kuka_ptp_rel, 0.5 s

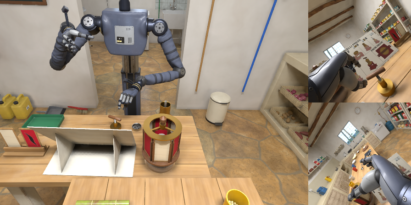R joints 34 38 -11 137 -139 64 -70, 515 -126 529, 41 91 -9, 91 -41 -2, 96, tips 15 -12 123, 21 106 124, 4 106 125, -13 107 122, -28 104 102. L joints 10 31 -55 115 -38 -38 67, 481 20 135, 59 -27 -76, -70 30 -65, 28, tips 15 -17 125, 15 -77 126, 6 -43 77, -10 -41 66, -21 -39 60. Torso joints 817. Camera 1346 200 787, -82 1 -57, -2 100 3

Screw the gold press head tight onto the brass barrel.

L: GRIP(96.0)
L: SET_thumb({thumb_x -0.1, thumb_y 22.8, thumb_z -2.5})
L: SET_index({index_x 7.9, index_y -21.9, index_z -2.5})
L: SET_middle({middle_x 0.8, middle_y -60.7, middle_z 39.2})
